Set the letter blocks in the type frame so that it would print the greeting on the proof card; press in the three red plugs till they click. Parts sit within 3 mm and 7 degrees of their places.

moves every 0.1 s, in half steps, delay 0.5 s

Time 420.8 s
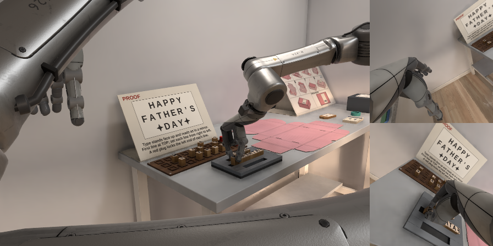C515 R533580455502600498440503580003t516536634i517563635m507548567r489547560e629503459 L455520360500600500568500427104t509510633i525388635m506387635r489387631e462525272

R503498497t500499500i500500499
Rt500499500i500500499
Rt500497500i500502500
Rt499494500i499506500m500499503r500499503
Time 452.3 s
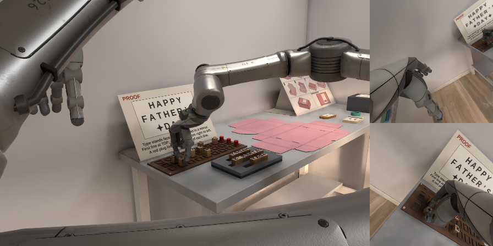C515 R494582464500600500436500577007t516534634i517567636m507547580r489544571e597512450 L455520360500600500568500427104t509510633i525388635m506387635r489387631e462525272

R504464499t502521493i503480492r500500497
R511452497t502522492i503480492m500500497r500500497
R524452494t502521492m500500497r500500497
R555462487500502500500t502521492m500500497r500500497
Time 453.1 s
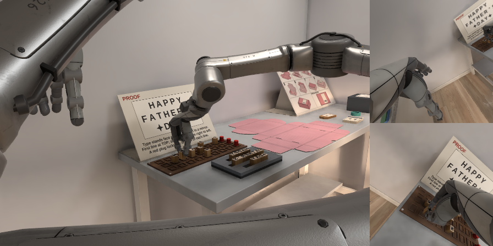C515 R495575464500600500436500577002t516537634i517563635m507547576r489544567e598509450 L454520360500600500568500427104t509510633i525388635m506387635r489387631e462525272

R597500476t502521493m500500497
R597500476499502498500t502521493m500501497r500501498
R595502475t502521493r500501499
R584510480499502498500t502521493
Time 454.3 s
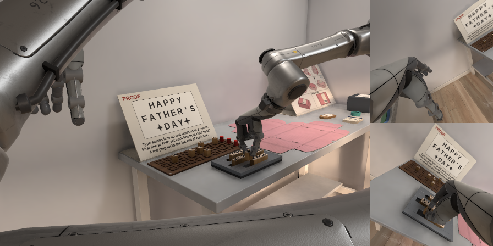C515 R543575452500600501439499579003t516537634i517563635m507549568r489546560e638499459 L455520360500600500568500427104t509510633i525388635m506387635r489387631e462525272

Rt502520492
Rt502520492
Rt502520492
R502500501498502499500t502520493i502479491
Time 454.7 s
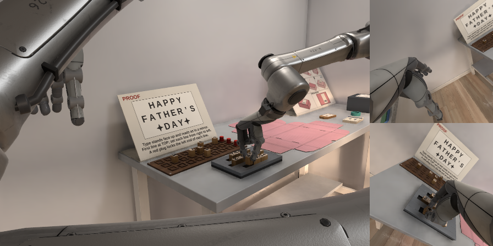C515 R544578451500600500439500579002t516537634i519563636m507549568r489546560e638500460 L455520360500600500568500427104t509510633i525388635m506387635r489387631e462525272

R501502502495508495500t502520493
R501504504492514492500t502520493e480500499
R501506504497510495500t503520493
R501506502504504501500t503521493
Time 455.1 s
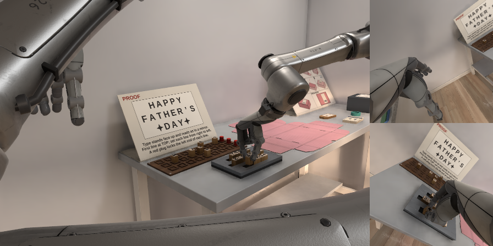C515 R544578451500600500439500579002t516537634i519563636m507549568r489546560e638500460 L455520360500600500568500427104t509510633i525388635m506387635r489387631e462525272

R505506497509500506500t503521493
R507508496509500506500
R507508498507500506500
R504508499t502516495i502485494
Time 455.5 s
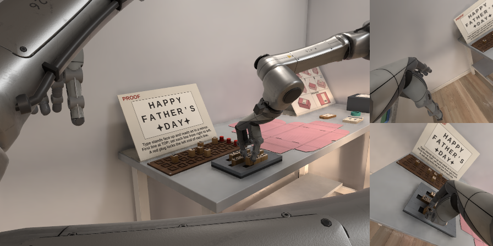C515 R544579452504600496445505583003t516537634i518563635m507549568r489546560e636500460 L455520360500600500568500427104t509510633i525388635m506387635r489387631e462525272

R504504499t501505498i501495498
R505500497t500499500i500501500
hold
Rt500499500
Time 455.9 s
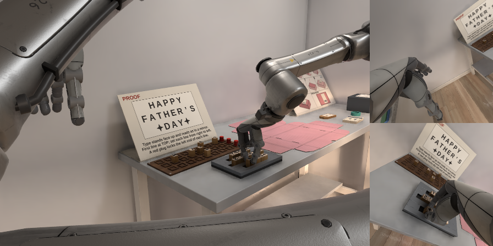C515 R544580452501600501445500583003t516537634i518563635m507549568r489546560e635501460 L455520360500600500568500427104t509510633i525388635m506387635r489387631e462525272

Rt500499500i500500499
Rt500497500i500502500
Rt499493500i499506500m500499503r500499503
R502488499t499493500i499507500m500498505r500498506
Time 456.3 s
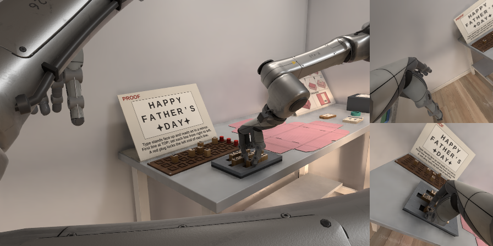C515 R545581452500600502445498583005t516536634i518565636m507549568r489546560e636501460 L455520360500600500568500427104t509510633i525388635m506387635r489387631e462525272

R502470499t499496500i498507500m500499508r500497507
R501462511t500502500i498503500r500499506
R502468532500498500500i499498500m500500505r500500504
R500478556499496502500r500500503
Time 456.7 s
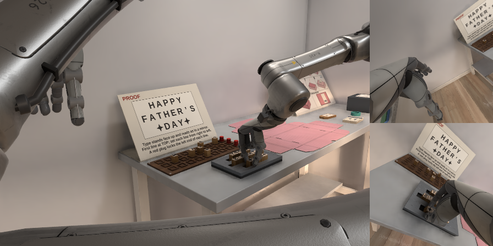C515 R545581452500600502445498583007t516534634i518566635m507549568r489546560e636501460 L455520360500600500568500427104t509510633i525388635m506387635r489387631e462525272

R501488577499494502500m500500502r500500502
R502496589t500501500i500498500m500500502r500500502
R501498591499496502500m500500502r500500501e516510502
R501500591501494502500
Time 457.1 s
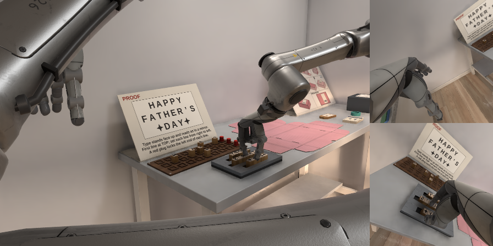C515 R545576454500600502445498583014t515530634i516573635m507547576r489544568e637499459 L455520360500600500568500427104t509510633i525388635m506387635r489387631e462525272

R499498591501494502500
R501502591501496502500m499501501
R501510591501496502500
R501516583501494502500
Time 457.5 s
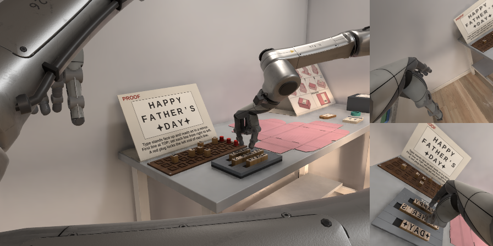C515 R544574470499600502442498581010t515532634i516570635m507547579r489544571e643500460 L455520360500600500568500427104t509510633i525388635m506387635r489387631e462526272

R501516568501494502500
R500512548
R500508525
R499504510
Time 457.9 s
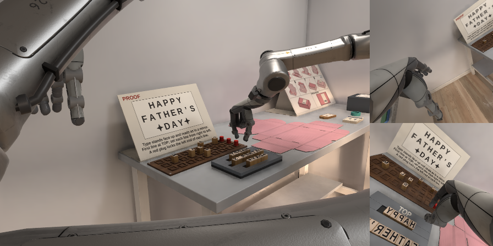C515 R544574487499600502439498579010t515532634i516569635m507547580r489544571e645503460 L455520360500600500568500427104t509510633i525388635m506387635r489387631e462526272

hold
hold
hold
hold
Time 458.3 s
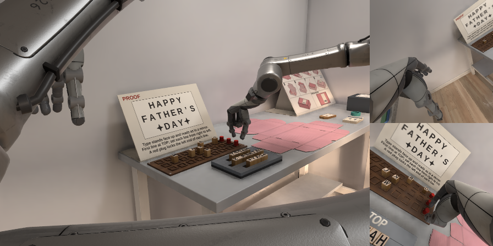C515 R544578503498600502436497577010t516532634i516569635m506547580r489544571e644508461 L455520360500600500568500427104t509510633i525388635m506387635r489387631e462526272

hold
R499504502
R497510503
R498516501
R500518500t500501500i500498500
R501512498t501504500i501495500
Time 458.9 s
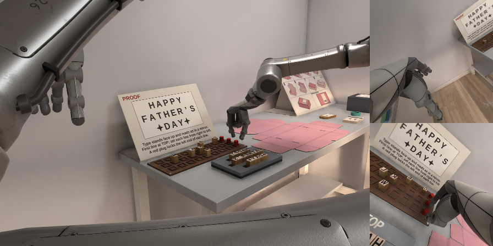C515 R543578504497600502436497577010t516532634i516569635m506547580r489544571e644509461 L455520360500600500568500427104t509510633i525388635m506387635r489387631e462526272

R501506498i501495500
Rt501504500i501494500
R502500499t500504500i500495500
Rt500502499i500496499
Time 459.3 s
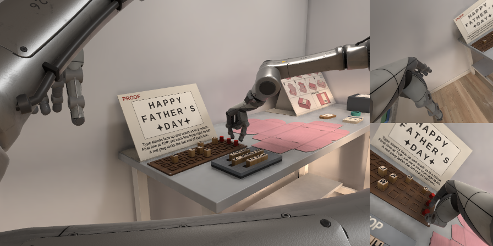C515 R543580504498600502436497577010t516532634i516569635m506547580r489544571e643510462 L455520360500600500568500427104t509510633i525388635m506387635r489387631e462526272

R502498499t500508498i501492497m500500497r500500498
R502484499t501513496i502487495r500500497
R501466496t501514495m500500496r500500497
R499452489t501515495i502487495m500500497r500500497
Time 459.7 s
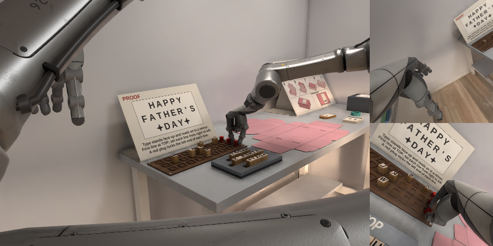C515 R543582504497600502436497577005t516535634i517565636m506547580r489544571e642511462 L455520360500600500568500427104t509510633i525388635m506387635r489387631e462526272

R496450476t501515495m500500497r500500497
R485460445500502500500t501514496i502486495m500500497r500500497
R475474413t501512497i502489496m500500497r500501497
R469488395501502498500t501510497i502490497m500500497r500501497e469472494
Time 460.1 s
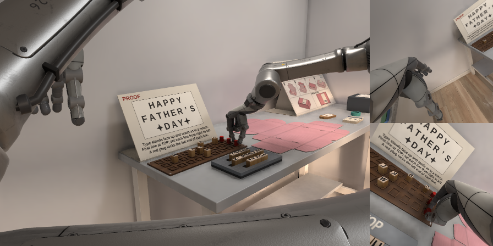C515 R543582504498600502436497577003t516536634i517563635m506548578r489544569e643511462 L455520360500600500568500427104t509510633i525388635m506387635r489387631e462526272

R468494393t501512496i502489496m500500497r500501497e460476494
R470498393498502499500t501514496i502487496m500500497r500501497e456480493
R471502397498502499500t501514496i502486495m500500497e452490494
R477508413t501514496m500500497r500501498e454494494
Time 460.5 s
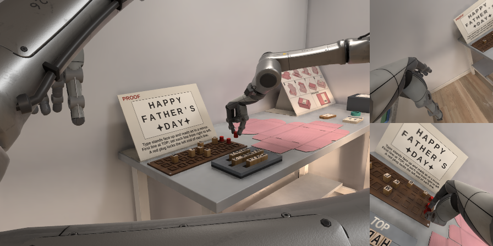C515 R541573499497600503437496577003t516536634i517563635m506548575r489544566e643506461 L455520360500600500568500427104t509510633i525388635m506387635r489387631e462526272

R482514433500502500500t501514496r500501499e458502495
R491528463t501514496m500500498
R498536483t500510497i501490497
R501526496t500506498i501494498
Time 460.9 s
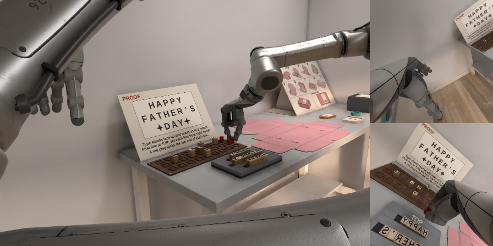C515 R534571477497600503438496578003t516537634i517563635m507548571r489545562e637500460 L455520360500600500568500427104t509510633i525388635m506387635r489387631e462525272

Rt500506498m500500501r500500501
Rt500506498m500500502r500500502
Rt500507498r500499502
hold
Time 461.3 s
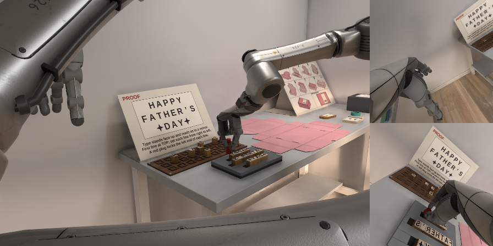C515 R530575463497600503439496579003t516537634i517563635m507548568r489546560e630500459 L455520360500600500568500427104t509510633i525388635m506387635r489387631e462526272

hold
R503498503497500497500t500510497i501490497m500500501
R504500507491500494500t501514496i502486495m501500500
R504502509489500493500t501514496m500500499r500501499
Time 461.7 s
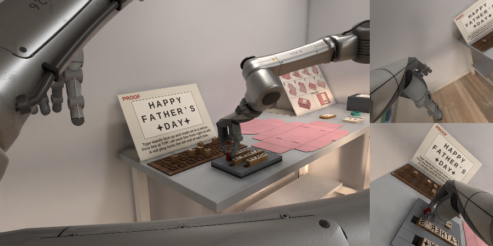C515 R530578462497600503439496579004t516536634i517563635m507548569r489546561e629501459 L455520360500600500568500427104t509510633i525388635m506387635r489387631e462526272

R502504507495500497500t501514496
R502506501503500503500t500514496r500501498
R505508497507500506500t500514496m500500499
R506510493507500506500t500514496
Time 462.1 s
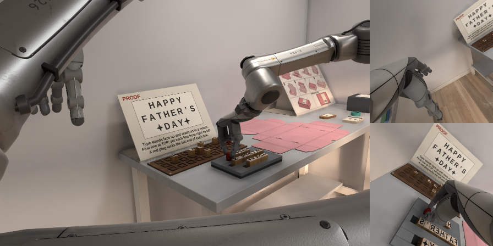C515 R530578462499600501439499579003t516536634i517563635m507548570r489545562e629501459 L455520360500600500568500427104t509510633i525388635m506387635r489387631e462526272

R505512495t500513495
R503512497t501516495i503483494
R502514499t501519493i503480492
R504516499500500500500t501522492i504477490
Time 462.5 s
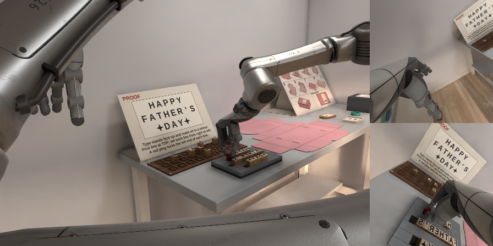C515 R530579464501600499439502579003t516537634i517563635m507548569r489546561e629502459 L455520360500600500568500427104t509510633i525388635m506387635r489387631e462526272

R504516499t502525491i505474489
Rt501519493i503481492
R502508499t500505498i501494498
R502502501t500499500i500501500
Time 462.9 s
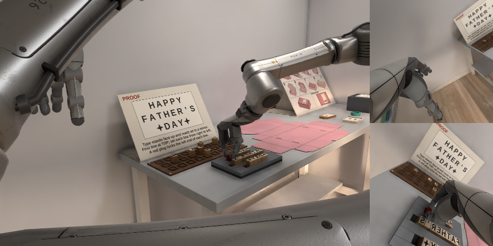C515 R531581463498600502439497579002t516537634i517563635m507548568r489547560e629503459 L455520360500600500568500427104t509510633i525388635m506387635r489387631e462526272

R499500502
Rt500499500i500501500
R502498501t500499500
Rt499497500i499503500
